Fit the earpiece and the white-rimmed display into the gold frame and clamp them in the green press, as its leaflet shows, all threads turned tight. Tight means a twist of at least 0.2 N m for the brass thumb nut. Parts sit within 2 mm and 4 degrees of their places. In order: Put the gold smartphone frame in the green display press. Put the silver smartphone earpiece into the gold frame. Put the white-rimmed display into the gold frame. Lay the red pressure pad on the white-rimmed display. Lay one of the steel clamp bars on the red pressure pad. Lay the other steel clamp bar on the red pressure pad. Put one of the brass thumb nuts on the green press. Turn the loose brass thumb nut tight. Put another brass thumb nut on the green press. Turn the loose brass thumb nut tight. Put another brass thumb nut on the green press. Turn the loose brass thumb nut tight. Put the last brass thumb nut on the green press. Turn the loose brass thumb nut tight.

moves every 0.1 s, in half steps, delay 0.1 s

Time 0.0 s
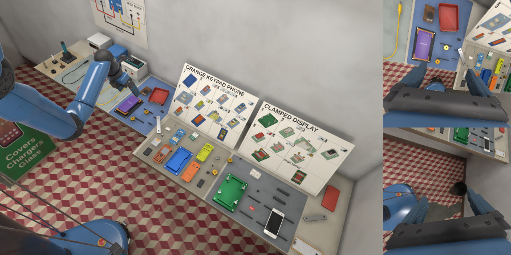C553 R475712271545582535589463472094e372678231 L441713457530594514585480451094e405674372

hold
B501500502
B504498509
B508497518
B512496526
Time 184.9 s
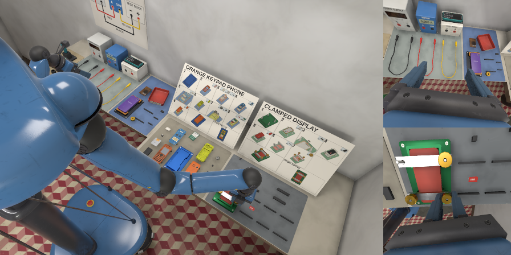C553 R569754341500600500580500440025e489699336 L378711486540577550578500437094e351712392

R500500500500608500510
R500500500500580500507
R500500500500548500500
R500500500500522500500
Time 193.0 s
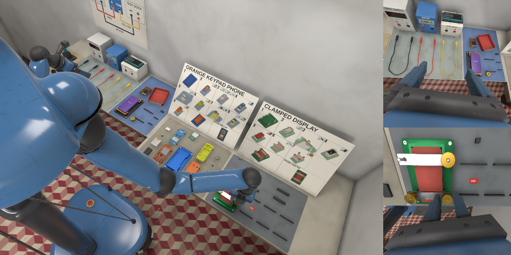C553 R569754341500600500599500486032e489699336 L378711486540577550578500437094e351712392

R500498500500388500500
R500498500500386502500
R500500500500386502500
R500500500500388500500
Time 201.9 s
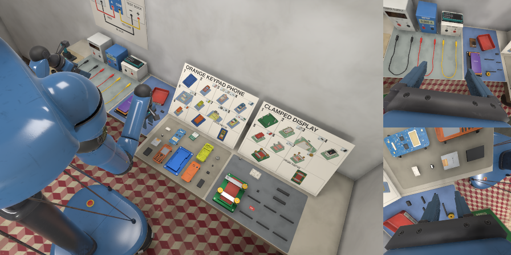C553 R457748439501600501454501411037e446708362 L378711487540577550578500437094e351712392

R419514572498422500500
R429518562500436502500
R445520547500450502500
R466518528500468500500
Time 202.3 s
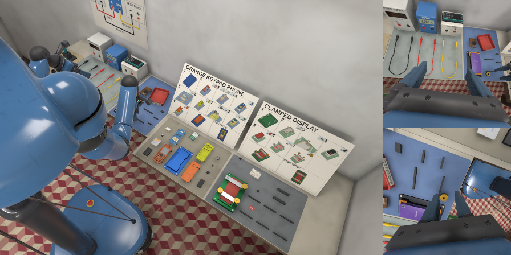C553 R442752453500600500502500400037e442703374 L378711487540577550578500437094e351712392

R484514513500484500500
R495508505
R498504502
hold
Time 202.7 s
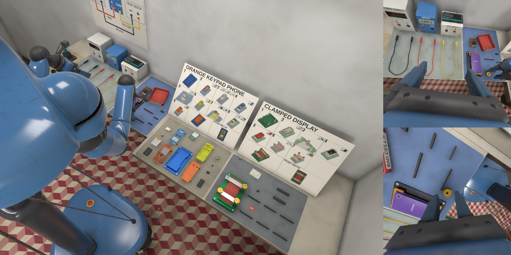C553 R439754455500600499509499400037e441702375 L378711486540577550578500437094e351712392

hold
R498510500
R498522498
R498532498502498500500
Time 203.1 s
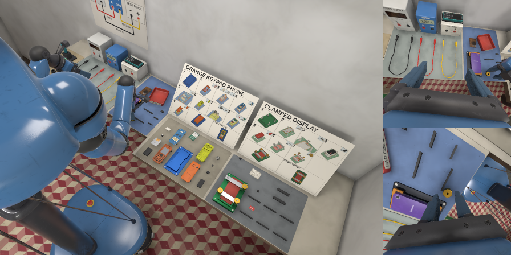C553 R439757455500600500509500400037e441702375 L378711487540577550578500437094e351712392

R500536498502498500475
R500526498
R500512500
hold
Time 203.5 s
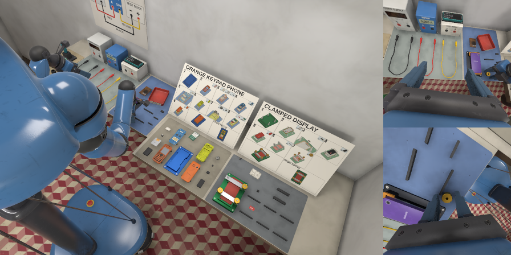C553 R439763455500600500509500400037e441703374 L378711486540577550578500437094e351712392

R500500500
R500500500
hold
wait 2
R500486500
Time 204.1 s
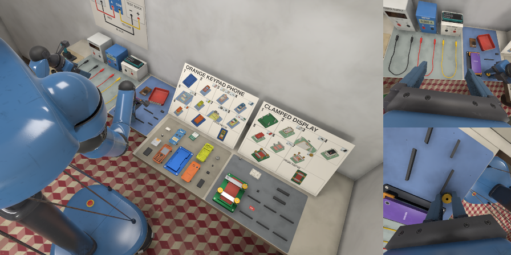C553 R439763455500600500509500400025e441703374 L378711486540577550578500437094e351712392

R504470497
R525452482
R553440463
R575448449
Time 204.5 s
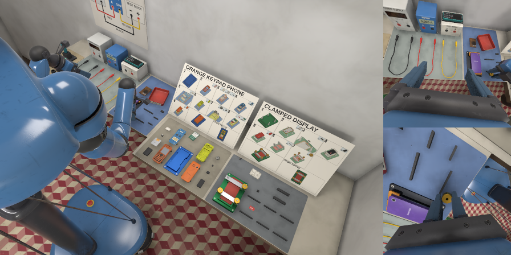C553 R443755452500600501509501400025e443704371 L378711487541577550578500437094e351712392

R589462439502500500500
R597472434504500499500
R597478434504502497500
R599484433504502497500
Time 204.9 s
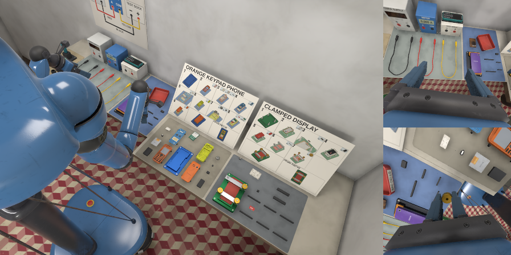C553 R463746439500600504509504400025e448709359 L378711486541577550578500437094e351712392

R599488433504500497500
R599490433501500496500
R601492433
R600494431499500496500
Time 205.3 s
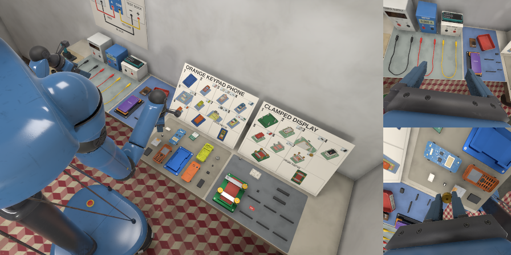C553 R484744424502600506509506401025e451710351 L378711486541577550578500437094e351712392

R600494431
R600496431497500496500
R600496431
R600498431497500496500
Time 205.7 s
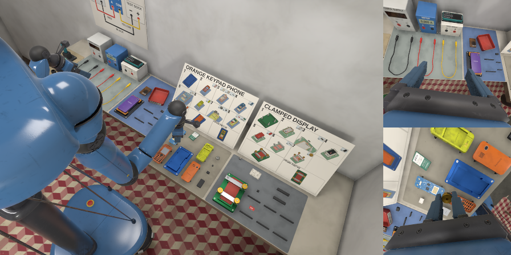C553 R506743408503600506509505401025e455710348 L378711486541577550578500437094e351712392

R600500431
R600502431496502499500
R600502431
R600504431496502501500
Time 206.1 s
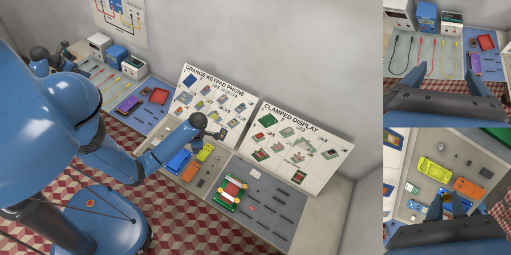C553 R528743393504600504508503400025e464708348 L378711486541577550578500437094e351712392

R598506429494504503500
R596508430494506503500
R595510434497506505500
R582510444
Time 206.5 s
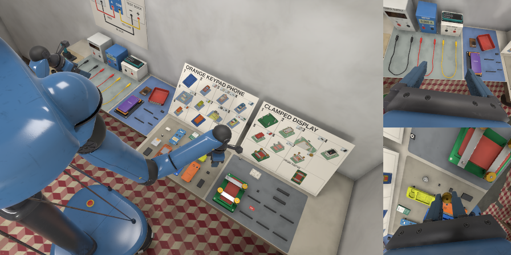C553 R549744378501600501505501400025e479703348 L378711486541577550578500437094e351712392

R564512455498498500500
R540514471498494498500
R520512485500494498500
R507508495
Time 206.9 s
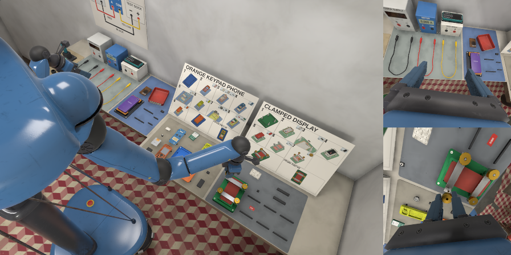C553 R561748370500600500507500400025e486700347 L378711486540577550578500437094e351712392

R502504500500498500500
R500500500
hold
hold
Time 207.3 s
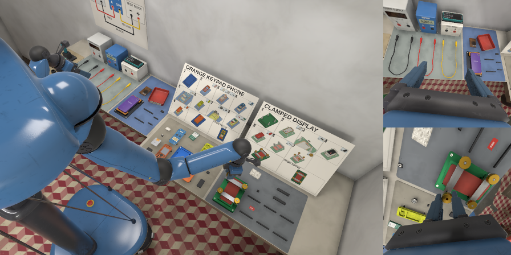C553 R562748369500600500508500400025e486700347 L378711486540577550578500437094e351712392

R500500500
R500502500
R500508500
R500510500
R500510498
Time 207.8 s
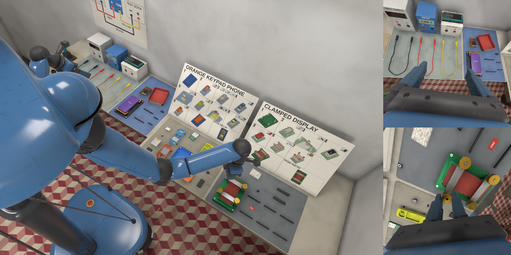C553 R562750369500600500508500400025e486700347 L378711486540577550578500437094e351712392

R500506500
hold
hold
hold
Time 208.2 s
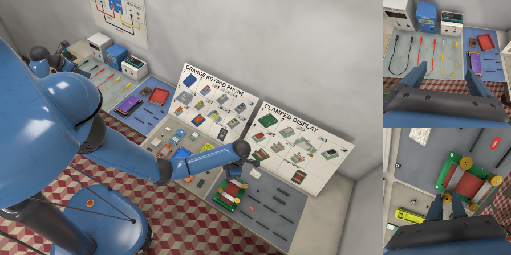C553 R562751369500600500508500400025e486700347 L378711486540577550578500437094e351712392

R500504500
R500510498
R500512498
R500510500500508500500
R500504500500550500500
